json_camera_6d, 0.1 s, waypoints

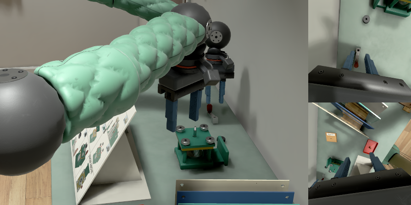R 61 36 1079, -3 88 47, -72 31 -63, 58. L 197 -10 1666, 0 97 25, -99 3 -11, 31. Camera 845, 2 -89 -46
{"right": {"position": [0.061, 0.036, 1.079], "rotation": [0.698, 0.349, -0.625, -0.716, 0.309, -0.626], "gripper": 0.058}, "left": {"position": [0.197, -0.010, 1.666], "rotation": [0.112, 0.249, -0.962, -0.994, 0.027, -0.109], "gripper": 0.031}}

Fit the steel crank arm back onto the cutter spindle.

{"right": {"position": [0.060, 0.036, 1.080], "rotation": [0.698, 0.349, -0.625, -0.715, 0.309, -0.627], "gripper": 0.058}, "left": {"position": [0.198, 0.005, 1.677], "rotation": [0.158, 0.242, -0.957, -0.987, 0.051, -0.150], "gripper": 0.031}}
